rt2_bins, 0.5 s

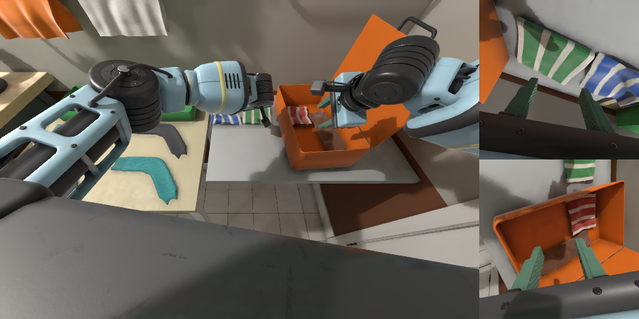R 565 -168 987, 50 9 -86, 84 19 51, 47. L 716 42 868, 62 12 -78, -28 96 -8, 60. Base. Head 9 57. Camera 181 11 1300, 53 9 -84, 16 -99 0

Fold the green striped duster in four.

0 117 128 129 128 126 126 139 136 120 124 144 128 110 115 128 128 128 128 128
